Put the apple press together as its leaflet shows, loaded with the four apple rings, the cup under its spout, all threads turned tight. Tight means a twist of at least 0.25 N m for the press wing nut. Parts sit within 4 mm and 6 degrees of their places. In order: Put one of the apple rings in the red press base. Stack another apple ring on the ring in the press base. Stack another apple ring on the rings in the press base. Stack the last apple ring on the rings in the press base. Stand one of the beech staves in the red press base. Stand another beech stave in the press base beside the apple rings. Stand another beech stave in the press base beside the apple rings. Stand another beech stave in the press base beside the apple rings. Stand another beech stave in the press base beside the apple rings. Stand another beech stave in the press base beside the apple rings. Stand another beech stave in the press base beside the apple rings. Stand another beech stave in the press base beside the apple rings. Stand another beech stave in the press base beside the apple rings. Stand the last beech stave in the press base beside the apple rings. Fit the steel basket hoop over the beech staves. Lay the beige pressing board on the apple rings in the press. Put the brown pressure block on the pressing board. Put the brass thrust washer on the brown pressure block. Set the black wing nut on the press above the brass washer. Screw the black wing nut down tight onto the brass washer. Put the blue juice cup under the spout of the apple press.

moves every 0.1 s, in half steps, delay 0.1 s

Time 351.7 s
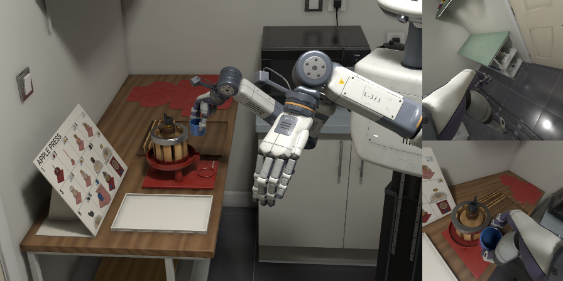C527 R483709689467594491475500597047t515515625i524577625m506577625r490543556l478542551e573713675 L524643487500600500559500581096t515512623i521394624m504394625r487393622l472396602e614627490

R550594532502518499500
R533606520500512500500
R519612511e559522455
R508608507500502500500e543516461
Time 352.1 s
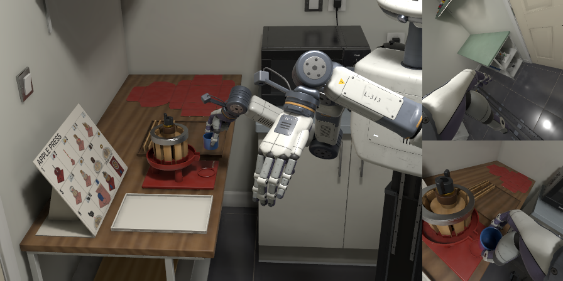C527 R491729694466594494484500599047t515515625i524577625m506577625r490543556l478542551e587718667 L525643487500600500559500581096t515512623i521394624m504394625r487393622l472396602e614627490

R504598502e533514467
R500578500e519512473
R502556499e513508480
R500530500e504504489
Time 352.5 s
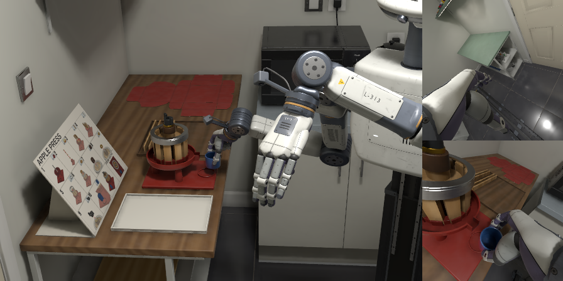C527 R491745694467594494484500599047t515515625i524577625m506577625r490543556l478542551e592720661 L524643487500600500559500581096t515512623i521394624m504394625r487393622l472396602e614627490

Re502502496
hold
hold
R487502503
R474508505
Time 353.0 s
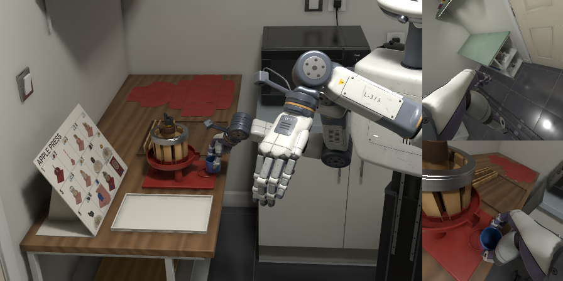C527 R491746694467594495484500599047t515515625i524577625m506577625r490543556l478542551e592721661 L524643487500600500559500581096t515512623i521394624m504394625r487393622l472396602e614627490

R465514504499500498500
R470516503
R481516502
R493516500t499515498m501492498
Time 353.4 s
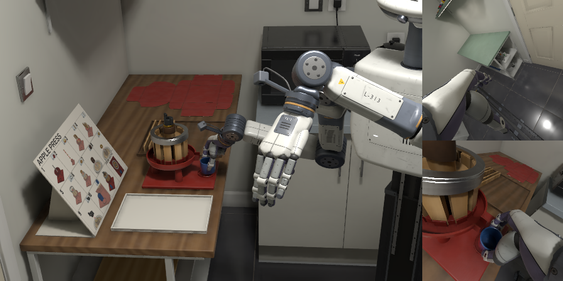C527 R485749695467594494484501599047t515515625i524577625m506577625r490543556l478542551e586722661 L524643487500600500559500581096t515512623i521394624m504394625r487393622l472396602e614627490

R500510500
hold
hold
hold
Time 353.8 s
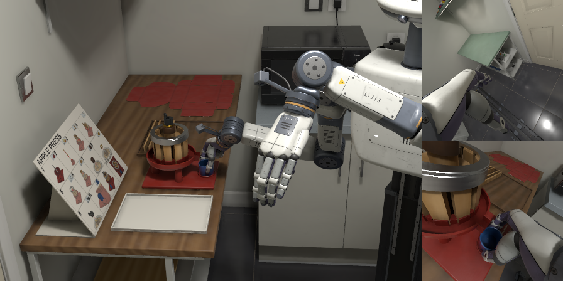C527 R485751695467594494484501599049t514514625i524577625m507578625r490543556l478542551e586722661 L524643487500600500559500581096t515512623i521394624m504394625r487393622l472396602e614627490

hold
Rt500508499i499496500m500496499
Rt500501500i500501500m500499500
Rt500498500i500502500m500502500
R500502500t500496500i500504500m500504500
Rt500493500i500508500m500508500r500499502l500499501
Rr500497503l501497503
Rt500497500m499504500r500498506l500498504
Rr500499504l501498506
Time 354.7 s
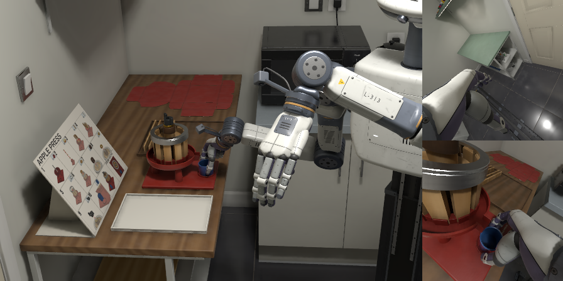C527 R485751695467594494484501599063t514507625i524585625m507586625r490541558l478540553e586722661 L524643487500600500559500581096t515512623i521394624m504394625r487393622l472396602e614627490

Rr500500503
Rr500500502l501500504
R500492500r500500502
R500480500t501500500r500500502
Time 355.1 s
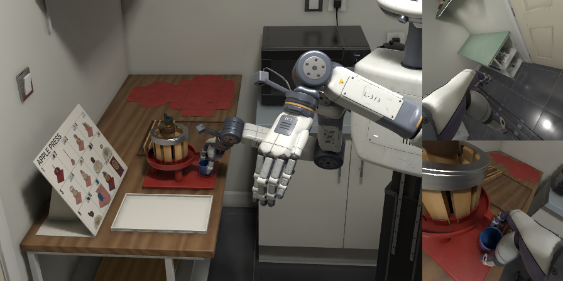C527 R485751695467594494484501599064t514507625i524586625m506586625r490540563l479539558e586722661 L524643487500600500559500581096t515512623i521394624m504394625r487393622l472396602e614627490

R503470500r500500502l500500501
R506466501r500500502
R517460499r500500502e510490513
R535454496e524488512
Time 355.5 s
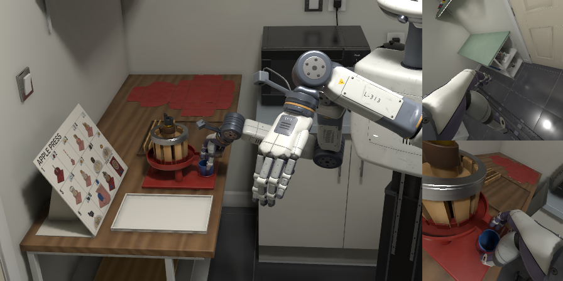C527 R486745695467594494484501599064t515507625i524586625m506586625r490540565l479539559e586721663 L524643487500600500559500581096t515512623i521394624m504394625r487393622l472396602e614627490

R552446495e539486511
R564436494e546484507
R565434493e546484507
R559440492e540484507
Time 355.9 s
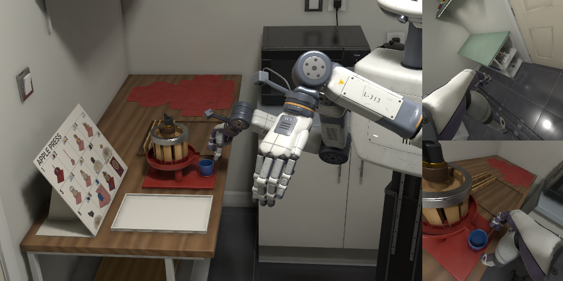C527 R496734694467594494484500599064t515507625i524586625m506586625r490540566l479539560e595718664 L524643487500600500559500581096t515512623i521394624m504394625r487393622l472396602e614627490

R546456495
R532468498
R518482501
R507492500
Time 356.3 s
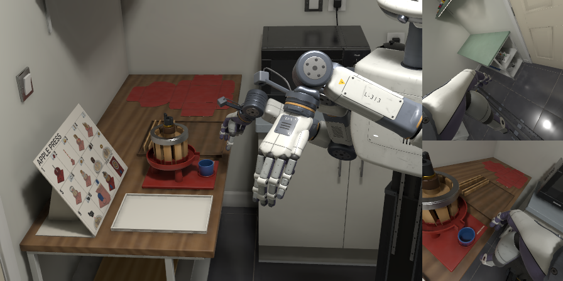C527 R504725693467594494484501599064t515507625i524586625m506586625r490540566l479539560e600716665 L525643487500600500559500581096t515512623i521394624m504394625r487393622l472396602e614627490

hold
hold
hold
hold
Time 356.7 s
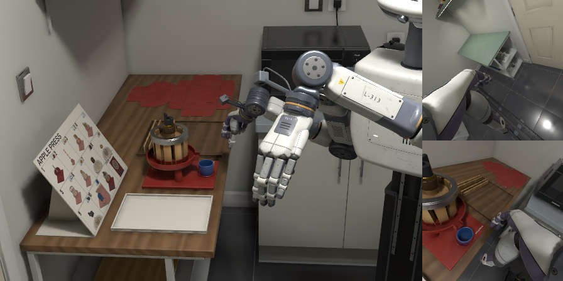C527 R505725693467594494484501599064t515507625i524586625m506586625r490540566l479539560e600716665 L524643487500600500559500581096t515512623i521394624m504394625r487393622l472396602e614627490

hold
hold
hold
hold
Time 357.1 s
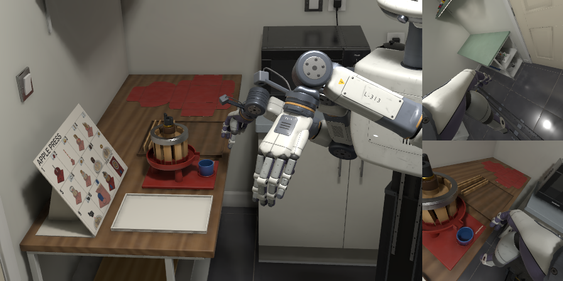C527 R505725693467594494484501599064t515507625i524586625m506586625r490540566l479539560e600716665 L524643487500600500559500581096t515512623i521394624m504394625r487393622l472396602e614627490

hold
hold
hold
hold
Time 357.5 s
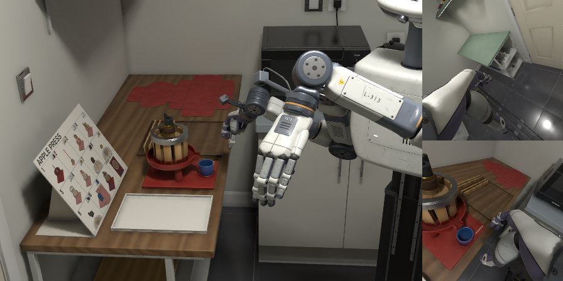C527 R505725693467594494484501599064t515507625i524586625m506586625r490540566l479539560e600716665 L524643487500600500559500581096t515512623i521394624m504394625r487393622l472396602e614627490

done
